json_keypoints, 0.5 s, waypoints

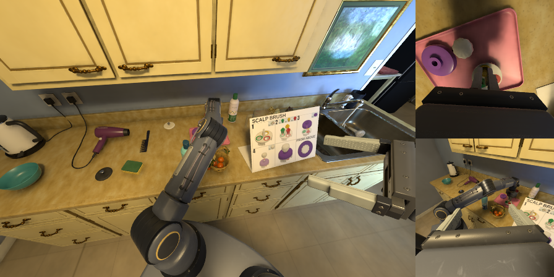R 278 -98 1383, 26 89 -38, 96 -27 4, 110. L 677 291 961, 8 2 -100, 21 -98 0, 11. Base. Head 25 46. Camera 46 34 1595, 63 30 -72, 43 -90 0
{"right": {"points": [246.5, -204.2, 1428.4, 215.2, -80.4, 1380.2, 340.3, -115.2, 1384.9]}, "left": {"points": [667.5, 289.4, 1081.0, 680.4, 276.2, 961.4, 673.8, 306.3, 961.4]}, "base": [0.0, 0.0, 0.000], "head": [0.443, 0.795]}

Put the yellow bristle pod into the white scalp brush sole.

{"right": {"points": [246.6, -204.3, 1428.3, 215.4, -80.5, 1380.0, 340.6, -115.3, 1385.0]}, "left": {"points": [668.4, 289.7, 1075.3, 681.7, 271.5, 955.6, 672.9, 312.5, 955.7]}, "base": [0.0, 0.3, 0.000]}
